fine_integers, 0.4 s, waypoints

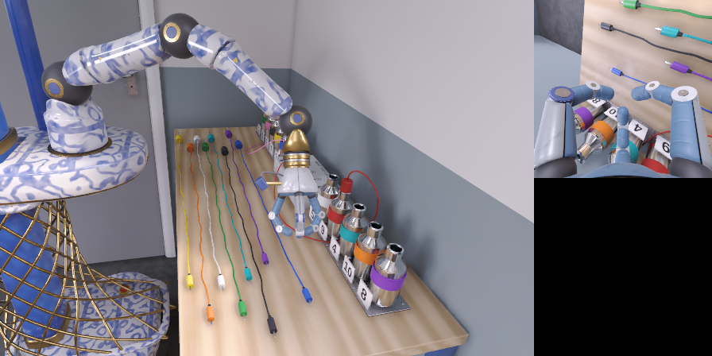R 559 -426 106, -7 -51 -86, 25 82 -51, 28, tips 0 -22 133, 19 11 132, -19 11 132. Base. Camera 320 -973 559, 25 85 -47, 97 -25 6
55921,-42624,10635,4100,29940,-8429,2774,0,-2224,13291,1888,1057,13242,-1893,1069,13234,0,0,0

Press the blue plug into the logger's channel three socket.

55650,-47288,4787,1993,29987,-10282,2770,0,-2224,13291,1907,1077,13257,-1877,1055,13264,2,1,-1
